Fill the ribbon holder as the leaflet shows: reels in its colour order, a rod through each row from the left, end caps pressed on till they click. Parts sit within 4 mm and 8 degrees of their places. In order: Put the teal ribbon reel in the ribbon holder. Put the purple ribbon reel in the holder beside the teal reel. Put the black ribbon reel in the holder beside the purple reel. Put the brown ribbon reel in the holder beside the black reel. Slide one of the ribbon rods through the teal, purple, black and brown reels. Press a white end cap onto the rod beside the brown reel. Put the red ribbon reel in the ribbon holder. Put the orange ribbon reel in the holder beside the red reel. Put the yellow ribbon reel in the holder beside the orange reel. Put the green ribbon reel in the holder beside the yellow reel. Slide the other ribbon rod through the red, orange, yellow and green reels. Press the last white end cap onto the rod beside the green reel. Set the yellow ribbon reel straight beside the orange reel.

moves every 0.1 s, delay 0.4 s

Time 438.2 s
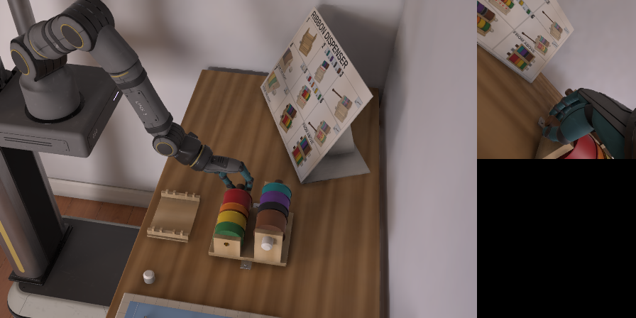C545 R501751475534594493592466484021t513522605i518555606m503556605e424647489

hold
hold
hold
R501500505
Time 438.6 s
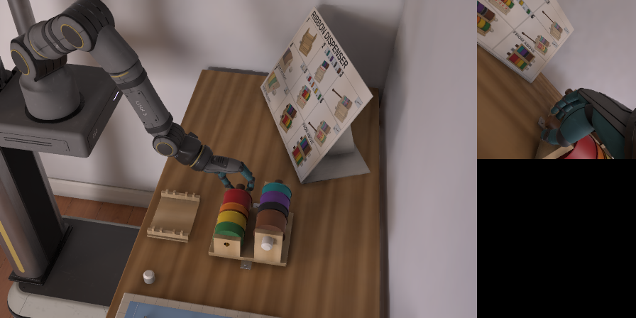C545 R501751475534594493592465484032t513517605i518561605m503561605e424647489

R502500515501499500500
R499502521
R490504518
R486505509
R488504498
R494502492
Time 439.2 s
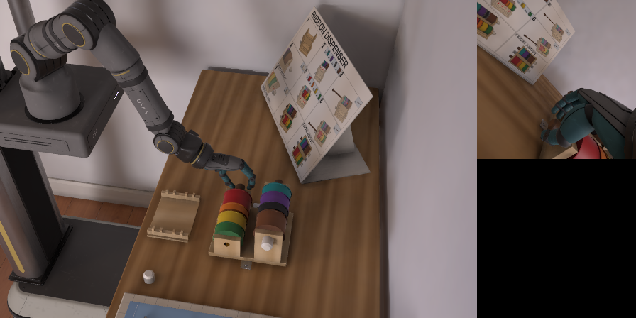C545 R502751478534594494592466484033t513517605i518562605m503562605e425647490

R497501489
R498500491
hold
hold
